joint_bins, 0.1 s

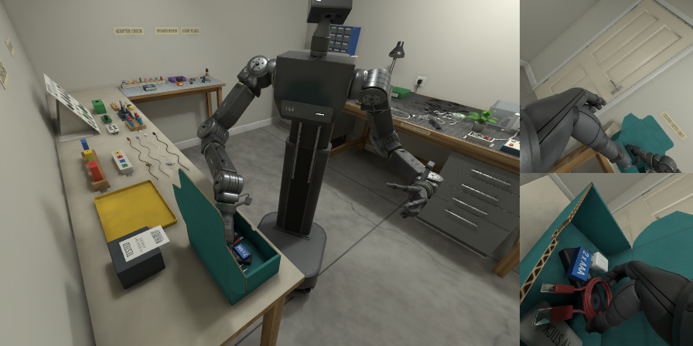R joints 45 24 -59 79 23 -52 11, 623 -102 37, 23 -24 -94, 81 59 5, 65, tips 12 -2 105, 20 75 105, 5 76 105, -8 36 47, -18 35 43. L joints -36 19 38 113 128 -52 4, 345 344 193, 42 -90 11, -91 -42 4, 81, tips 13 10 103, 18 -89 104, 3 -89 105, -11 -90 102, -24 -88 86. Torso joints 765. Base. Camera 1003 146 627, -78 -28 -57, -37 93 4

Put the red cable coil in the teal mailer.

128 128 128 128 128 128 128 163 128 124 128 128 130 128 128 130 128 128 128 128 128 128 128 128 128 128 128 128 128 128 255 128 128 128 128 128 128 128 128 128 128 128 128 128 128 128 128 128 128 128
